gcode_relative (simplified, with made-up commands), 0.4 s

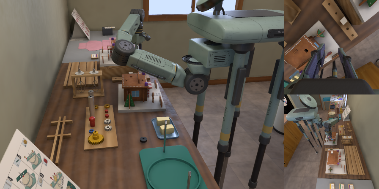R 409 -415 194, 0 0 -100, -73 -68 0, 40. Base. Camera 739 1021 678, -22 -87 -45, -97 24 1

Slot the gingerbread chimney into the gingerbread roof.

G91 G1 X8.3 Y-38.3 Z-19.1 A-0.1 B0.3 C-16.8 S39.8
